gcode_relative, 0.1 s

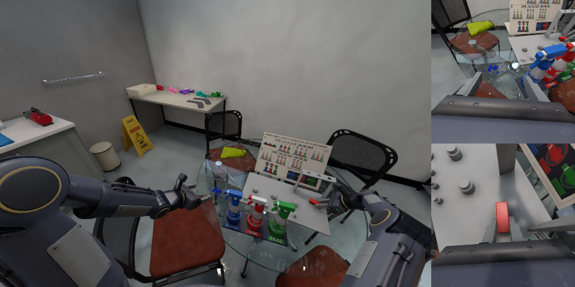R 589 -492 27, 35 47 -81, 81 -59 0, 23. L 456 132 204, 69 -46 -56, -56 -83 0, 86. Base. Camera 60 10 759, 81 11 -57, 13 -99 0

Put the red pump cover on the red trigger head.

T1 G91 G1 X-4.5 Y3.8 Z12.2 A0.0 B0.0 C0.0 S0.1
T2 G91 G1 X0.4 Y-0.3 Z-0.1
